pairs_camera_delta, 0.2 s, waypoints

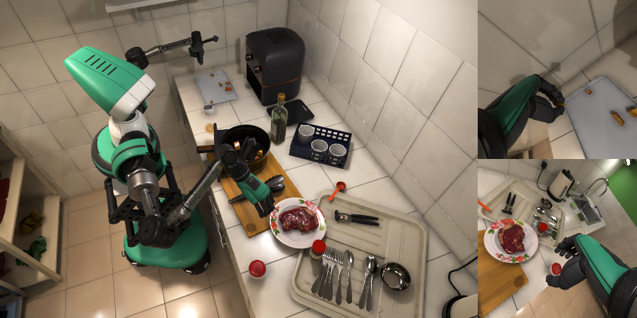R 66 146 990, 3 63 77, 81 43 -39, 54, tips 15 12 124, 21 81 126, 4 81 126, -12 82 122, -27 84 109. L -221 -568 1734, 4 63 77, 29 73 -61, 3, tips 15 -36 124, 24 -54 126, 6 -55 125, -10 -42 56, -22 -42 51. Base. Camera 1123, -4 -63 -77

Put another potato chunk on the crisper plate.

R: position x=+0 y=+0 z=+0 thumb thumb_x=+0 thumb_y=+0 thumb_z=+0 index index_x=+0 index_y=+0 index_z=+0 ring ring_x=+0 ring_y=+0 ring_z=+0 little little_x=+0 little_y=+0 little_z=+0 | L: position x=+23 y=+31 z=-36 rotation rx=+1.0 ry=+2.0 rz=+1.5 grip=-3 thumb thumb_x=+1 thumb_y=-10 thumb_z=-3 index index_x=-2 index_y=+6 index_z=-2 middle middle_x=+0 middle_y=+5 middle_z=-3 ring ring_x=+0 ring_y=+0 ring_z=+1 little little_x=+1 little_y=+1 little_z=+1 | base forward=+0 left=+0 turn_left=+0.0
